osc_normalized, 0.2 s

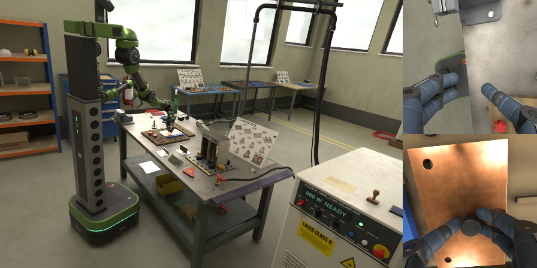R 589 -159 798, 0 0 -100, 24 97 0, 18, tips 0 -19 145, 12 17 146, -12 17 146. L 444 161 972, -26 13 -96, 85 -43 -29, 30, tips 0 24 146, 12 -23 147, -12 -23 147. Base. Camera -952 -1634 1617, 75 55 -36, 62 -78 10

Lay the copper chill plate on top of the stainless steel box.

[0.000, 0.000, 0.000, 0.000, 0.000, 0.000, 0.96, 0.000, -0.024, 0.002, 0.000, 0.019, 0.002, 0.000, -0.024, 0.000, 0.000, 0.000, 0.000, 0.000, 0.000, 0.000, 0.52, 0.000, 0.000, 0.000, 0.000, 0.000, 0.000, 0.000, 0.000, 0.000, 0.000, 0.000, 0.000]
